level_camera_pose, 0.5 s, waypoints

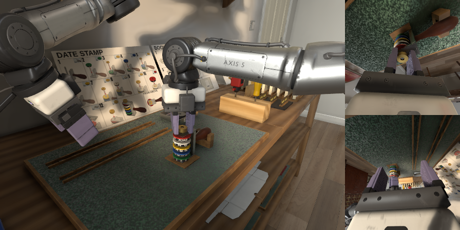R -187 179 375, 29 90 33, -75 0 66, 80. L 26 224 481, 0 100 0, 98 0 17, 25. Base. Camera 1157, 0 37 93, 100 -1 0
R453545344529590533425500566080 L507556370500600500598500517025 B500500500

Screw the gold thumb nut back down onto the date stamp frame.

L507556370500600500577500436017
